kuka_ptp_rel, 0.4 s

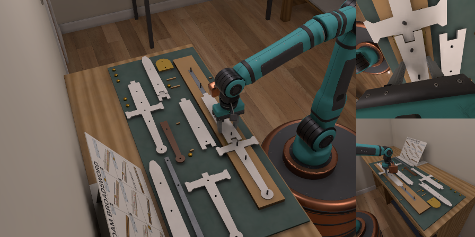R joints -17 -10 115 0 75 96, 524 138 46, 0 0 -100, 98 19 0, 55. Base. Camera 812 1183 1167, -7 -71 -70, -99 15 -5

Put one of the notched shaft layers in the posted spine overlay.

PTP_REL {A1 -0.01, A2 0.10, A3 0.49, A4 0.00, A5 -0.59, A6 0.01}
GRIP(44.8)
